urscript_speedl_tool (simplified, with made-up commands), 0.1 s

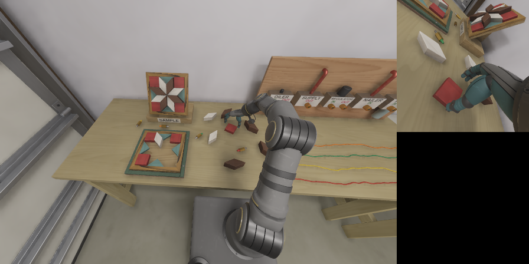R 196 556 534, 0 100 0, -85 0 53, 68, tips 13 -1 105, 18 79 106, 3 79 106. Base. Camera 1459, 0 76 65, 100 0 0

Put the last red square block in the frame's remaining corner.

speedl(in_tool([-0.002, -0.004, 0.051, 0.00, 0.00, 0.00]), a=5)
rq_move(41)
set_thumb([0.000, 0.000, 0.000])
set_index([0.000, 0.000, 0.000])
set_middle([0.000, 0.000, 0.000])
set_base([0.000, 0.000, 0.00])
